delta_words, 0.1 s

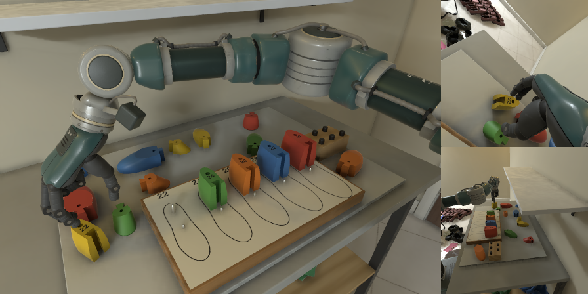R -215 320 323, 9 99 9, -77 12 -62, 53, tips 14 13 125, 24 81 126, 7 80 126, -10 41 66, -22 39 59. Base. Camera 1226, -1 54 84, 100 1 0

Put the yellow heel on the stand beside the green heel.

R left 13 down 4 near 7 ccw 13 tipright 1 open 1t500500500i500500500m500500500l500500500 B500500500
